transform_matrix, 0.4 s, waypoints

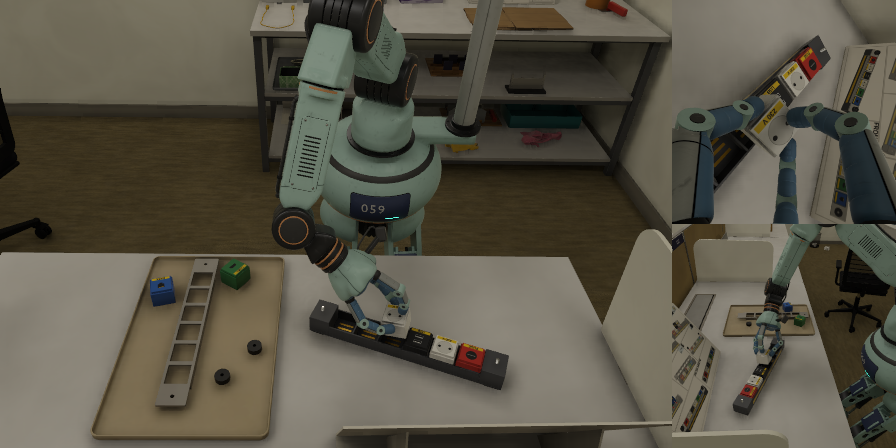R 456 0 100, 19 74 -64, 97 -3 26, 33, tips 0 -29 147, 10 6 141, -25 20 147. Base. Camera 1164 -128 855, -79 2 -62, 1 100 2
matrix: -0.171 0.966 0.194 0.456 0.671 -0.030 0.741 0.000 0.721 0.257 -0.643 0.100; gripper: 0.033; thumb: 0.000 -0.029 0.147; index: 0.010 0.006 0.141; middle: -0.025 0.020 0.147
base: 0.000 0.000 0.000

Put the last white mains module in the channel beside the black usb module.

matrix: -0.135 0.971 0.198 0.456 0.680 -0.055 0.732 0.000 0.721 0.234 -0.652 0.096; gripper: 0.017; thumb: 0.000 -0.016 0.142; index: 0.009 0.006 0.141; middle: -0.014 0.002 0.141
base: 0.000 0.001 0.000
